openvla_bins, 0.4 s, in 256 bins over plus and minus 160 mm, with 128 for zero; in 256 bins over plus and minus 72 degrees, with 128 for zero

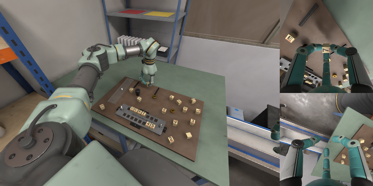R 445 162 342, 0 73 69, -82 -39 42, 38, tips 0 -27 147, 23 14 147, -23 14 147. L 57 -66 739, 1 72 69, 62 -54 56, 19, tips 0 19 147, 18 -10 146, -11 -6 146. Base. Head 38 43. Camera 1437, 0 -73 -69

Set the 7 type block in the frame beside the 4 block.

128 128 128 128 128 128 69 128 128 128 128 128 128 128 128 128 118 173 80 128 183 179 7 128 128 128 128 128 128 128 128 128 128 128 128 128 128
